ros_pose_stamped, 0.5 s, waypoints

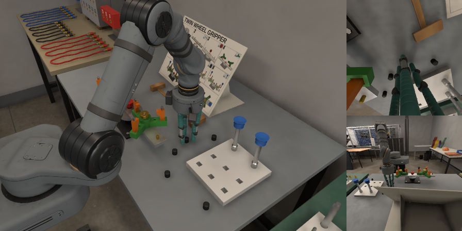R 529 27 873, 0 0 -100, 97 26 0, 32. Base. Camera 108 -519 1523, 43 65 -63, 83 -56 0
pose: {position: {x: 0.5290, y: 0.0268, z: 0.8726}, orientation: {x: 0.608, y: 0.794, z: 0.001, w: 0.002}}
gripper: {position: 0.0315}
base: {forward: 0.0000, left: 0.0000, turn_left: 0.000}

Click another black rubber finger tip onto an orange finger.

pose: {position: {x: 0.5290, y: 0.0268, z: 0.8656}, orientation: {x: 0.612, y: 0.791, z: 0.001, w: 0.002}}
gripper: {position: 0.0076}
base: {forward: 0.0000, left: 0.0001, turn_left: 0.000}
